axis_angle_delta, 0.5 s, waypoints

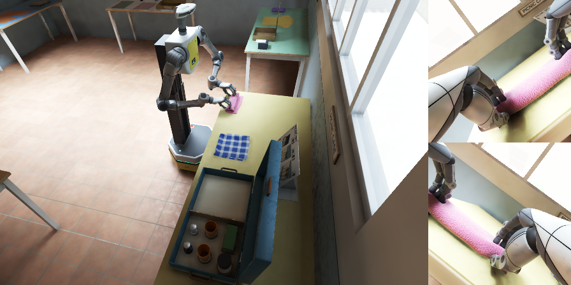R 424 -109 30, 59 11 -80, 79 15 60, 20, tips 16 32 134, 25 69 136, 7 69 136, -11 68 131. L 425 71 29, 59 -9 -80, -80 13 -59, 20, tips 15 -32 134, 25 -68 136, 7 -69 135, -11 -68 132. Base. Camera 819 -1765 1326, -22 67 -71, 96 26 -5

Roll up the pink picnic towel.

right position: 0.5 0.0 0.6; rotation: -0.16 0.99 -0.01 7.6; gripper: 0.0; thumb: 0.1 0.7 0.0; index: 0.0 -1.0 -0.1; middle: 0.0 -1.0 0.0; ring: 0.0 -0.8 0.0
left position: 0.6 0.1 0.6; rotation: 0.15 0.99 0.00 7.9; gripper: 0.0; thumb: 0.1 -0.6 0.0; index: 0.0 0.9 -0.1; middle: 0.0 1.0 -0.1; ring: 0.0 0.8 -0.1
base: 0.0 0.0 0.0
